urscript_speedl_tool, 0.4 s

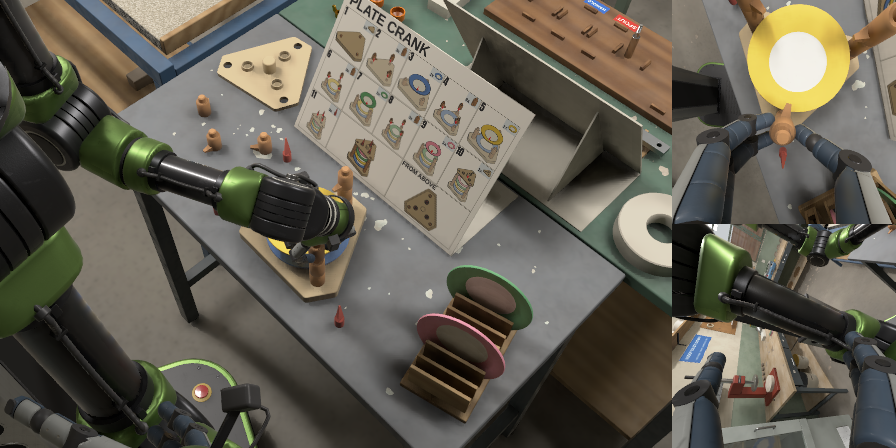R -189 599 203, -76 32 57, 51 83 21, 126, tips 0 -75 146, 12 74 147, -12 74 147. L -30 1039 635, -11 97 22, 93 2 37, 19, tips 0 18 145, 12 -18 146, -12 -17 146. Base. Camera 2019, 0 84 55, 100 0 0

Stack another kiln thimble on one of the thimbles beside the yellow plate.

speedl(in_tool([0.000, 0.000, 0.000, 0.00, 0.00, 0.00]), a=5) # right
rq_move(0) # right
set_thumb([0.000, 0.000, 0.000]) # right
set_index([0.000, 0.000, 0.000]) # right
set_middle([0.000, 0.000, 0.000]) # right
speedl(in_tool([-0.004, 0.002, 0.015, 0.00, 0.01, 0.01]), a=5) # left
rq_move(249) # left
set_thumb([0.000, 0.000, 0.000]) # left
set_index([0.000, 0.000, 0.000]) # left
set_middle([0.000, 0.000, 0.000]) # left
set_base([0.000, 0.000, 0.000])
